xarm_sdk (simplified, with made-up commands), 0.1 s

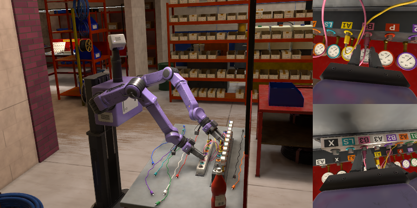R 632 -117 62, 72 30 -63, -38 92 1, 13. L 715 26 117, 77 -10 -64, 12 99 0, 27. Base. Camera 1113 -1666 859, -42 86 -29, 91 42 -5
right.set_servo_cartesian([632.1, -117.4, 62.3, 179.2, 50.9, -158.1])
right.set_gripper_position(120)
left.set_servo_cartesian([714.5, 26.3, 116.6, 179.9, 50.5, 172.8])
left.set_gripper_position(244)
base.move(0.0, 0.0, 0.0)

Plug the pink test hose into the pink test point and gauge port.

right.set_servo_cartesian([631.1, -117.9, 51.9, 178.4, 52.4, -158.7])
right.set_gripper_position(3)
left.set_servo_cartesian([717.7, 25.7, 113.6, 180.0, 50.3, 172.8])
left.set_gripper_position(245)
base.move(-0.2, 0.0, 0.0)
